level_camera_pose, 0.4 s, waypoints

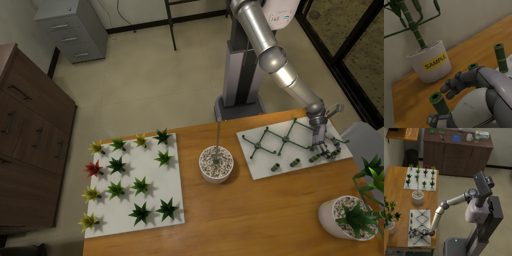R 492 750 270, 63 31 -71, -75 0 -67, 34, tips 13 16 104, 20 62 105, 5 63 105, -9 34 55. Base. Camera 807, -8 88 47, 100 9 0
R623687317563531429425500433034t500500500i500500500m500500500r500500500 B500500500

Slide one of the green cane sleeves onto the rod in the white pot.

R623687318563531429425500433020t500506500i500493500m500493500 B499499500
